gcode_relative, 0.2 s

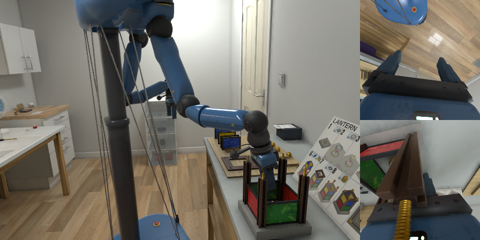R 280 -700 97, 23 -6 -97, 27 96 1, 22. L 271 244 148, 0 0 -100, 0 100 0, 94. Base. Camera -248 -1283 512, 34 91 -24, 93 -36 -5

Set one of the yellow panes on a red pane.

T1 G91 G1 X0.9 Y2.6 Z23.5 A0.0 B-1.1 C0.0 S25.9
